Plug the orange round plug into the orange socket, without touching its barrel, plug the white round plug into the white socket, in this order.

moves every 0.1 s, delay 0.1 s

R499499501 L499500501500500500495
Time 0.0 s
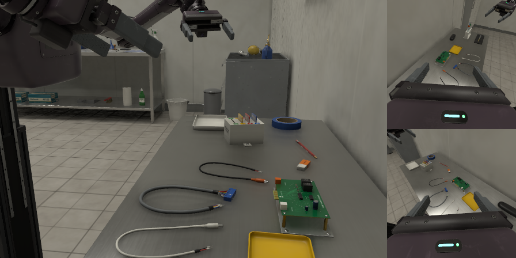C517 R479511374563550560571496430110e368506351 L514511504525543413403503474110e437510601

L500503499501499500500
L501507496501497500481
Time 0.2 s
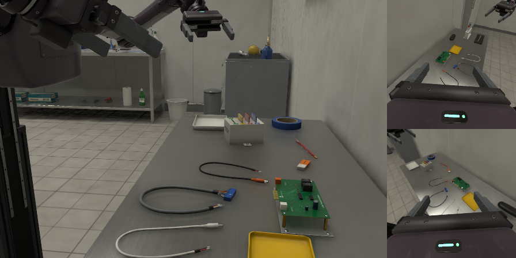C517 R479511374562550560571496430110e368506351 L515511503525543413403503474110e437509601

L504514490502494501500
L508523484504491502471
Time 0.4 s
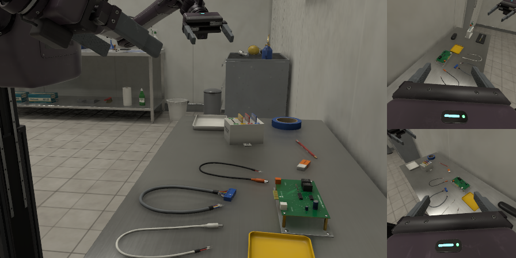C517 R479511374562550560571496430110e368506351 L515513502527544414404503471094e437509601

L512530479505487502500e516504493
R499500500 L514536476506485503478
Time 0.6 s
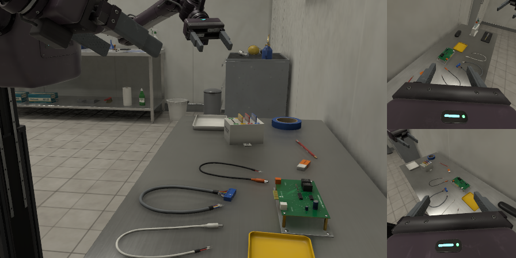C517 R479511374562550560571496430110e368506351 L518519498533548419407503464073e439508601

L514539473507484504500
L514539472507484504478
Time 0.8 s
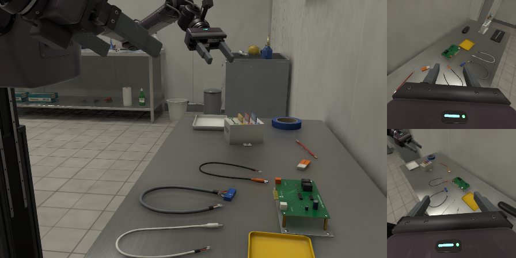C517 R479511374562550560571496430110e368506351 L521528492541553425412502453055e444512598

L513539473506485504500
L512539473506484505491
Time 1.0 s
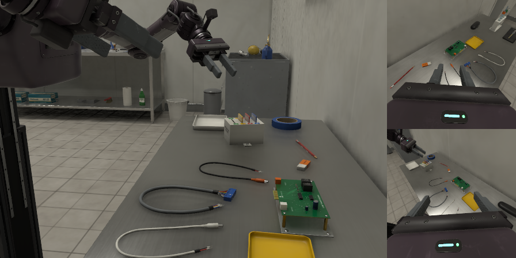C517 R479512374562550560571496430110e368506351 L525537485547558433418502443036e451520592

L512540473506484505500
L513540474505484505500
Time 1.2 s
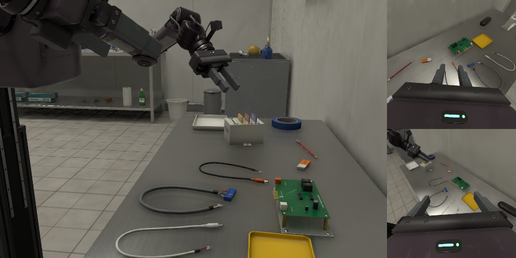C517 R479512374562550560571496429110e368506351 L527543481551561440423501436032e457526584

L513539474505484506500
L512539474505484506500
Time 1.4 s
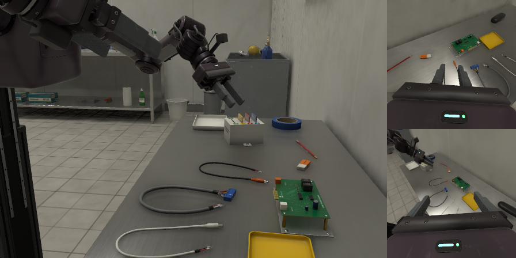C517 R479512374562550560571496429110e368506352 L530552475555565448431501428032e461531576

L512539473504484506500
L512539474504484507500
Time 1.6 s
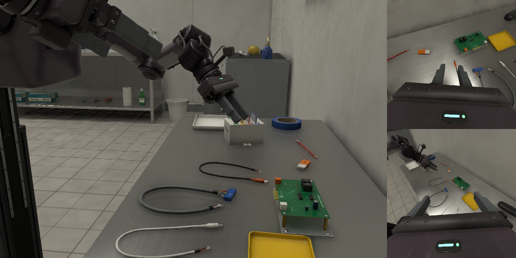C517 R479512374562550560571496429110e368506352 L533561469558570458440501420032e466536566

L511538477503485507500
L510536481502486506500
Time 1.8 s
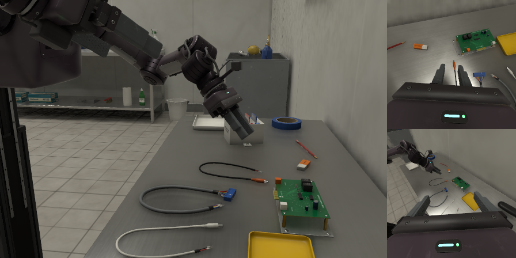C517 R479512374562550560571496430110e368506352 L536572461558575469453500412032e469539556

L509531486502490504500
L507526491501495502500
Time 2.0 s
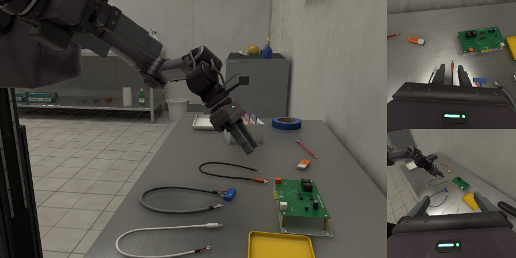C517 R479512374562550560571496430110e368506352 L539580457557578476461500408032e470540549

L506519496500498500500
L504512500
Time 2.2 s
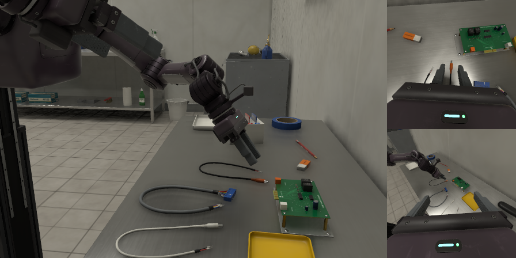C517 R479512374562550560571496430110e368506352 L540585455557579478464500407032e471541545

L501506501
L500502501
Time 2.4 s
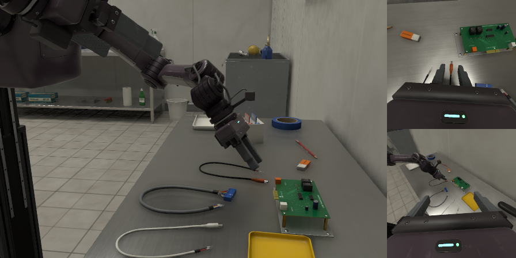C517 R479512374562550560571496430110e368506352 L541587455557579478464500407032e471540545

hold
L499500500
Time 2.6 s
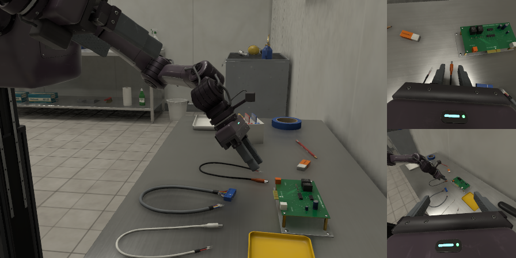C517 R479512374562550560571496430110e368506352 L542588455558579478464500407032e471540545

hold
hold
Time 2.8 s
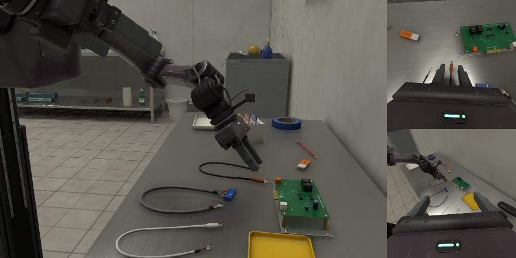C517 R479512374562550560571496430110e368506352 L541588455558579478464500407032e471540545

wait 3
L499499502
L498498503
hold
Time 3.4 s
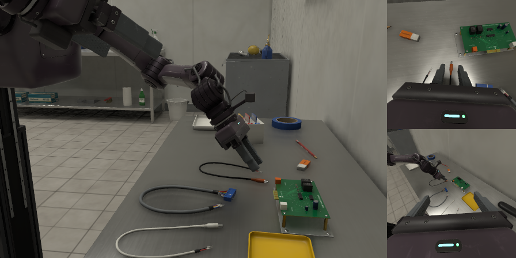C517 R479512374562550560571496430110e368506352 L541588455558579478464500407032e471540545

hold
hold
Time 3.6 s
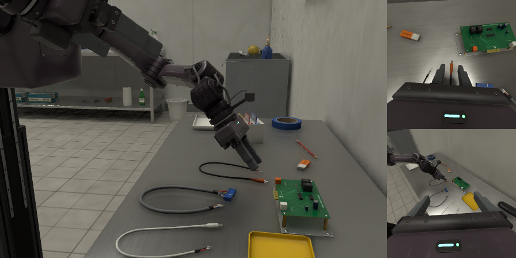C517 R479512374562550560571496430110e368506352 L541588455558579478464500407032e471540545

L501503500
L502507500
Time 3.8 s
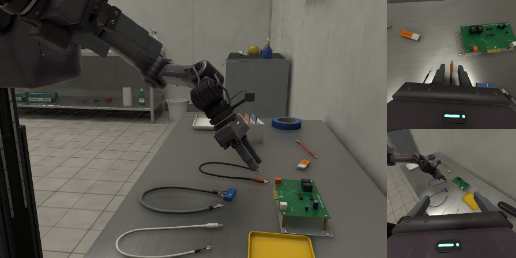C517 R479512374562550560571496430110e368506352 L541588455558579478464500407032e471540545

L503512500500499500500
L504514499
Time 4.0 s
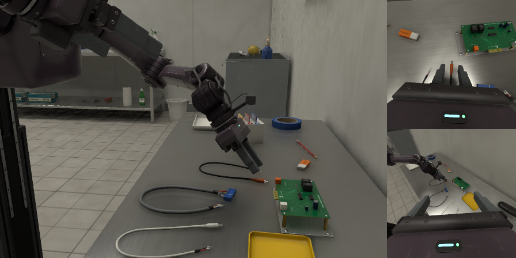C517 R479512374562550560571496430110e368506352 L542590455557579478464500407032e471540545

L503513499e499502495
L503509500
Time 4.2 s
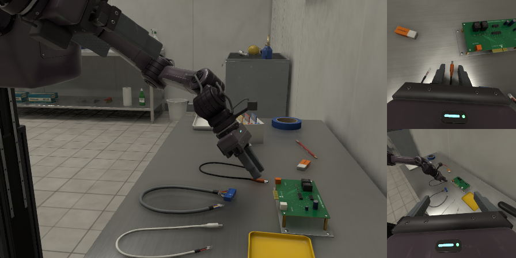C517 R479512374562550560571496430110e368506352 L543594455558579479465500406032e472540544

L501507500
L500504501
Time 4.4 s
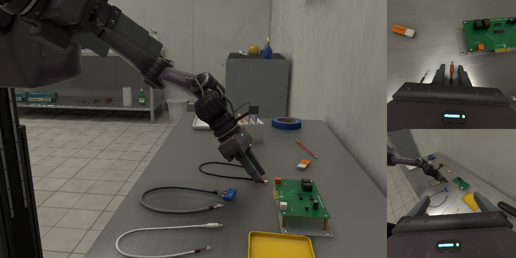C517 R479512374562550560571496430110e368506352 L544596454558579479465500406032e471540544

L500501501
hold
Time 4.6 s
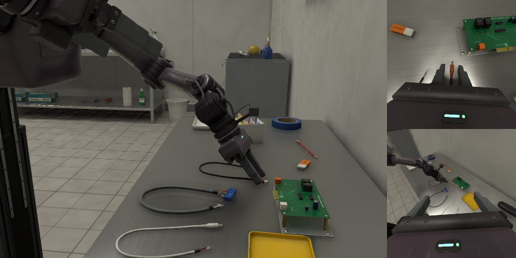C517 R479512374562550560571496430110e368506352 L544597454558579479465500406032e471540543

hold
L499499501499500500468
hold
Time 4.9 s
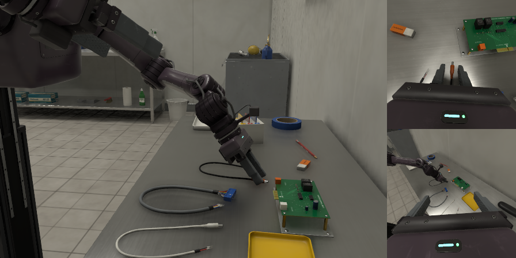C517 R479512374562550560571496430110e368506352 L544597454558579479465500406032e471540543

L499499501500500500500
hold
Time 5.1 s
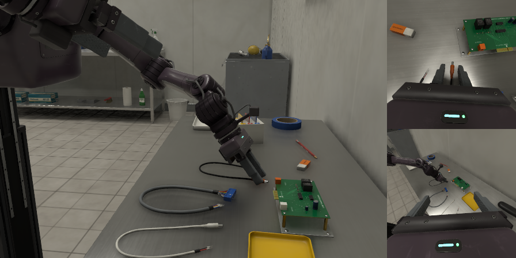C517 R479512374562550560571496430110e368506352 L544597454558579478465500406031e471540544

hold
hold
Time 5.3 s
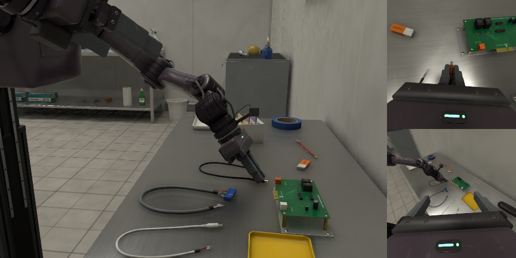C517 R479512374562550560571496430110e368506352 L544597454558579478465500406010e471540544

hold
hold
L499494501
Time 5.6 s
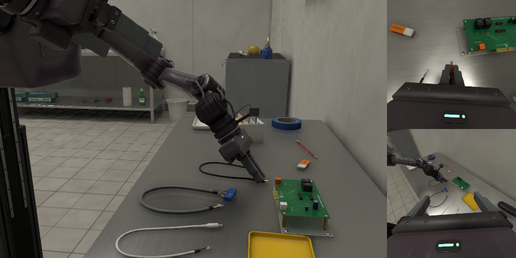C517 R479512374562550560571496430110e368506352 L544597454558579479465500406009e471540544

L499488501
L498480500500497500500
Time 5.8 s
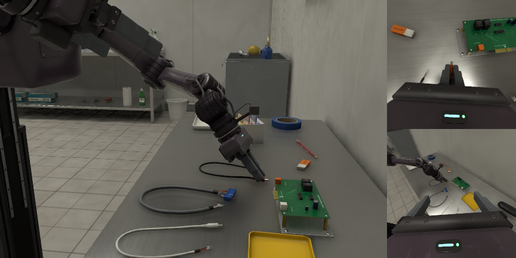C517 R479512374562550560571496430110e368506352 L544595454558579478465500406009e471540544

L497475496500494500500
L493478486500493500500
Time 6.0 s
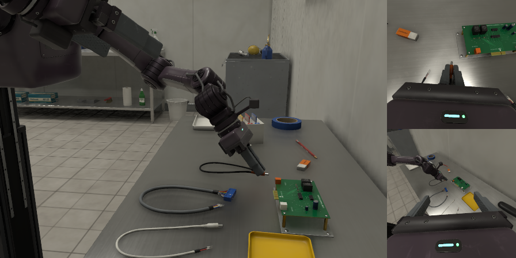C517 R479512374562550560571496430110e368506352 L544590454558579480468500405009e471540543

L488487478500492500500
L487496474500491500500
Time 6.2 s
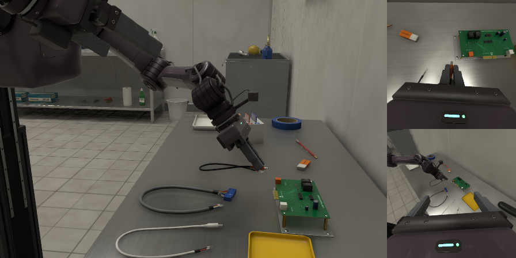C517 R479512374562550560571496430110e368506352 L542586450559579483473500404009e472541539

L488501474500492500500
L494504479500493500500
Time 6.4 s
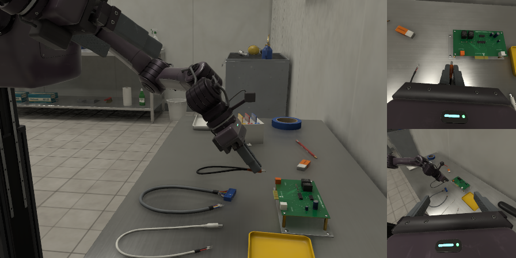C517 R479512374562550560571496429110e368506352 L539586444560579487480500402009e471542533

L500504484500495499500
L506503491
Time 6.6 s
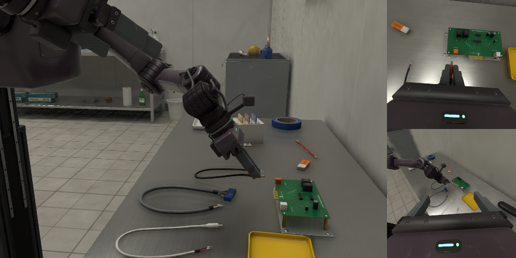C517 R479512374562550560571496430110e368506352 L538587439561579491485500401009e472541527

L510502498
L509500500
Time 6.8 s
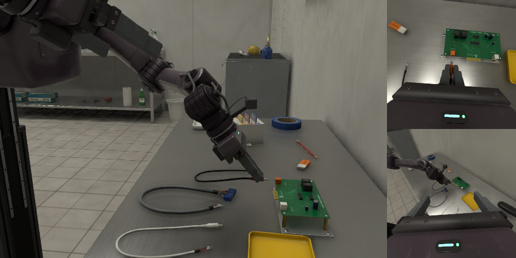C517 R479512374562550560571496430110e368506352 L540588437561579491486500401009e472540524

L505500501
L501499501500500500500
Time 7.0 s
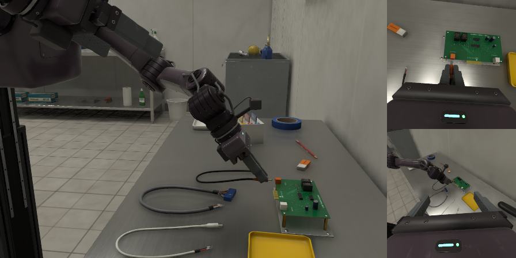C517 R479512374562550560571496430110e368506352 L542588437561579491485500401009e473539523

L500499501
hold
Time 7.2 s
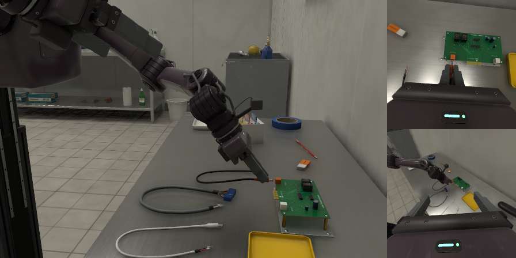C517 R479512374562550560571496430110e368506352 L542588437561579491485500401009e473539523

hold
hold
hold
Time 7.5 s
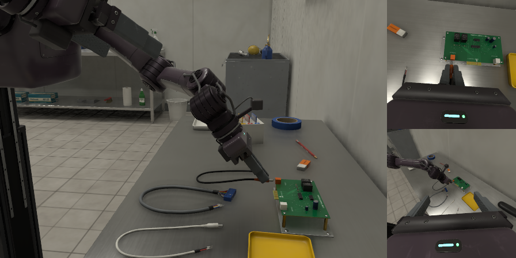C517 R479512374562550560571496430110e368506352 L543588437561579491485500401009e473539523

hold
L500499500
L500499499
L501499499
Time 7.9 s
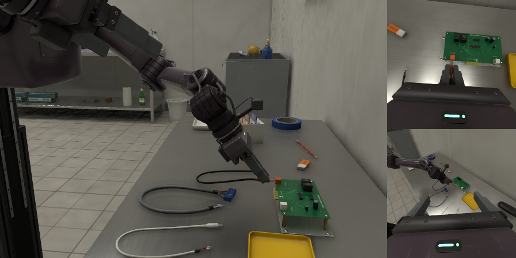C517 R479512374562550560571496430110e368506352 L543588437561579491486500401009e473538522

L501499500
L502499501
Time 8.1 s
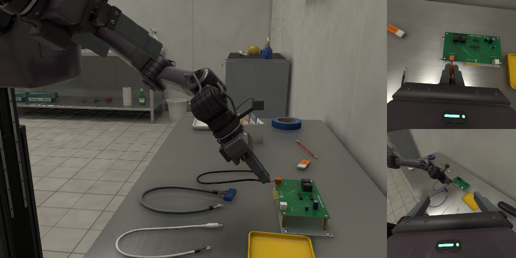C517 R479512374562550560571496430110e368506352 L543588436561579491485500401009e474538522

L503499501
L503499501
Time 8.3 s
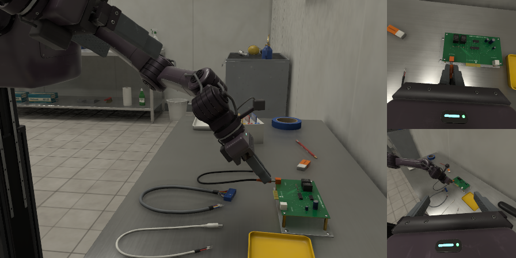C517 R479512374562550560571496430110e368506352 L544588436561579491485500401009e474538521

R499499501 L504499500
hold
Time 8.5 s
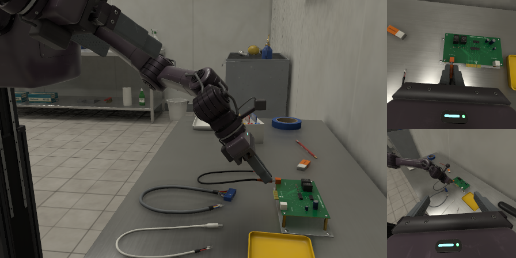C517 R479511374562550560571496430110e368506352 L544588436561579491485500401009e474538521

hold
hold
L505499500
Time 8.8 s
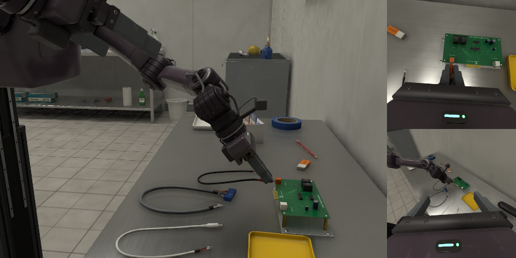C517 R478511374563550560571496430110e368506352 L544588436561579492486501401009e474537521

L508499500
L508499500
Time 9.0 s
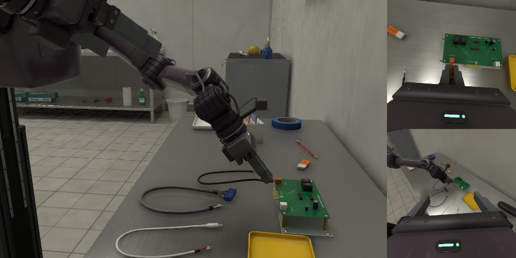C517 R479511374562550560571496430110e368506352 L545588436561579492485501401009e474537520

L509499500
L506499500
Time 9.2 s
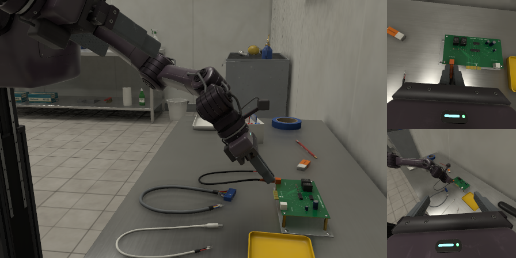C517 R478511374563550560571496430110e368506352 L546588436560579492485501401009e474537520

hold
L504499500
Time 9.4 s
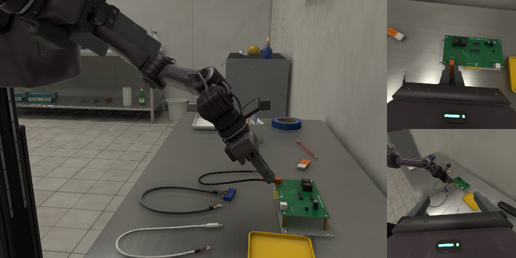C517 R478511374563550560571496430110e368506351 L546588436560580492485501401009e474536519

L501499501
L499499501
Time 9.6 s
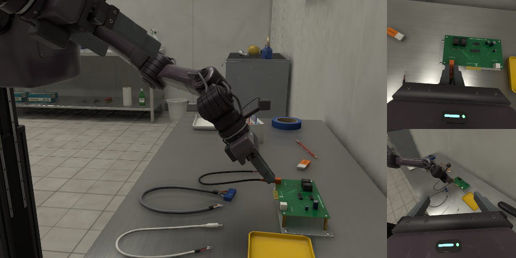C517 R478511374563550560571496430110e368506351 L546588436560580492485501401009e474536519

L498499501
hold
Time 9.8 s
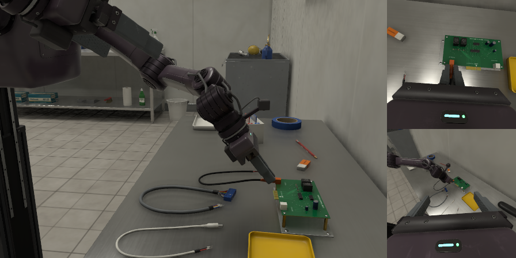C517 R479512374562550560571496430110e368506351 L546588436560579491485500401009e474537520

hold
hold
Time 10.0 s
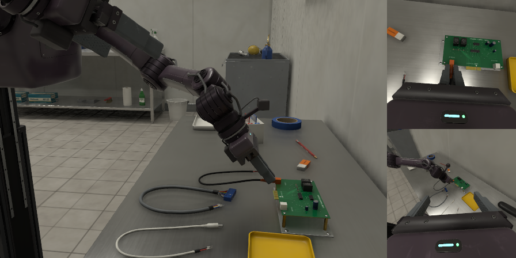C517 R479512374562550560571496430110e368506352 L546588436561579491486500401009e474537521

L499499501
L500499501500500500523
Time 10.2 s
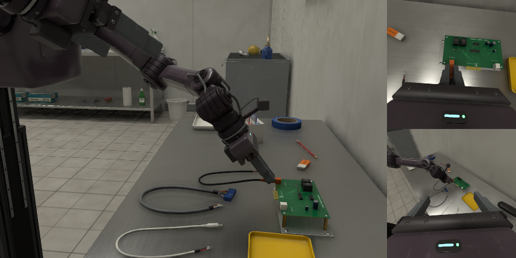C517 R479512374562550560571496430110e368506352 L546588436561579491486500401009e474537521

hold
hold
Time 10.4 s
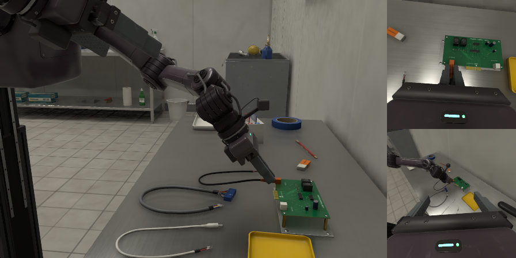C517 R479511374562550560571496430110e368506352 L546588436561579491486500401009e474537520

hold
hold
